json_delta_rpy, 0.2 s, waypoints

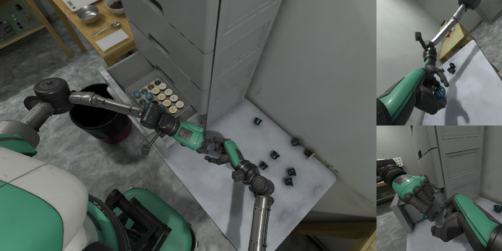R 462 -103 134, -29 73 -62, 84 50 19, 22, tips 15 21 124, 15 73 125, 7 43 74, -10 41 65, -21 39 60. L 448 -80 145, 28 -29 -92, -8 94 -32, 13, tips 15 -26 124, 16 -65 125, 6 -44 63, -10 -42 56, -22 -42 51. Base. Camera 235 -205 850, 33 28 -90, 60 -80 -3

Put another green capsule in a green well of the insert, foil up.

{"right": {"position": {"x": 7.6, "y": -12.7, "z": 6.5}, "rotation": {"roll": -0.7, "pitch": 0.7, "yaw": -2.5}, "grip": 0.27, "thumb": {"thumb_x": 0.0, "thumb_y": -3.0, "thumb_z": 0.0}, "index": {"index_x": 0.0, "index_y": 3.0, "index_z": 0.0}, "middle": {"middle_x": 0.0, "middle_y": 0.0, "middle_z": 0.1}, "ring": {"ring_x": 0.0, "ring_y": -1.0, "ring_z": 0.6}, "little": {"little_x": 0.6, "little_y": 0.4, "little_z": 0.2}}, "left": {"position": {"x": -2.0, "y": 10.6, "z": 14.6}, "rotation": {"roll": 0.0, "pitch": 0.7, "yaw": 0.5}, "grip": 0.00, "thumb": {"thumb_x": 0.9, "thumb_y": -10.9, "thumb_z": -2.8}, "index": {"index_x": 0.4, "index_y": 9.1, "index_z": -2.7}, "middle": {"middle_x": 0.0, "middle_y": -0.1, "middle_z": -0.1}, "ring": {"ring_x": 0.1, "ring_y": -1.9, "ring_z": -0.9}, "little": {"little_x": 0.7, "little_y": 0.8, "little_z": 0.5}}, "base": {"forward": 0.2, "left": 0.2, "turn_left": 0.0}}
